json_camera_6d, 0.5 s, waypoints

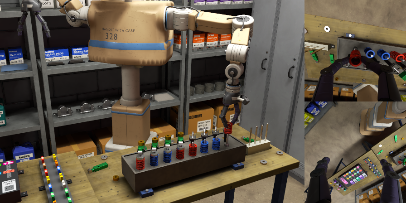R -539 -308 1426, 0 93 36, 97 9 -23, 126, tips 0 -74 146, 0 74 147. L 335 93 1361, 0 94 35, -80 21 -56, 27, tips 0 22 145, 0 -21 146. Base. Camera 1582, 0 -93 -35
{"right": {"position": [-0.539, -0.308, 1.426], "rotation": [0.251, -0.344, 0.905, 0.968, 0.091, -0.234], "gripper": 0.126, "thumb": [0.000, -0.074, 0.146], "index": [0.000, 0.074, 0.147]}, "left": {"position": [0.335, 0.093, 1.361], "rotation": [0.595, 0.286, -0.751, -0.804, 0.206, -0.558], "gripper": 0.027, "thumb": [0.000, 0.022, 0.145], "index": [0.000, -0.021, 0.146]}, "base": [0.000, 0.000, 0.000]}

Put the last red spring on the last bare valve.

{"right": {"position": [-0.539, -0.308, 1.427], "rotation": [0.251, -0.344, 0.905, 0.968, 0.090, -0.234], "gripper": 0.126, "thumb": [0.000, -0.074, 0.146], "index": [0.000, 0.074, 0.147]}, "left": {"position": [0.335, 0.135, 1.377], "rotation": [0.595, 0.283, -0.752, -0.803, 0.211, -0.557], "gripper": 0.013, "thumb": [0.000, 0.007, 0.140], "index": [0.000, 0.002, 0.137]}, "base": [0.000, 0.000, -0.001]}
